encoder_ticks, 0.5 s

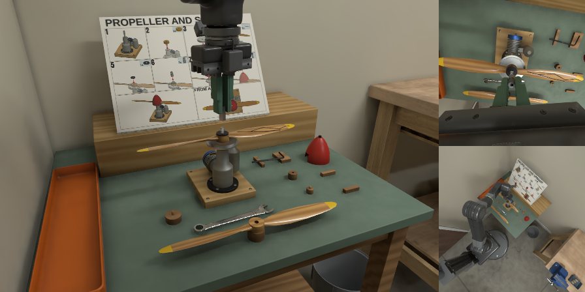R joints -27 42 73 0 65 -167, 585 193 204, 0 0 -100, 23 -97 0, 11. Torso joints 494. Base. Camera 17 411 396, 85 -32 -42, -35 -94 -1
1743,2525,2884,2050,2783,151,11,494,0,0,2048

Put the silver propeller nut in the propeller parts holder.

1809,2454,3009,2051,2727,188,0,494,0,0,2048
